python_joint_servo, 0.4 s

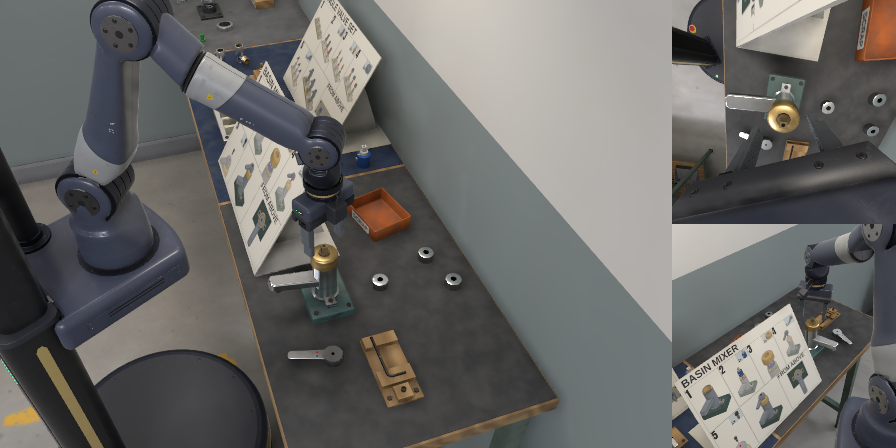R joints 55 30 90 0 61 36, 308 -353 1052, 0 1 -100, 100 -2 0, 66. Torso joints 581. Base. Camera -256 -941 1870, 51 51 -69, 70 -72 -1
arm.servo_j([0.961, 0.519, 1.566, 0.007, 1.062, 0.631])
arm.gripper.move(0.066)
torso.move(0.581)
base.move(0.000, 0.000, 0.000)

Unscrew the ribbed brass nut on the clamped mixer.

arm.servo_j([0.965, 0.562, 1.589, 0.007, 0.996, 0.628])
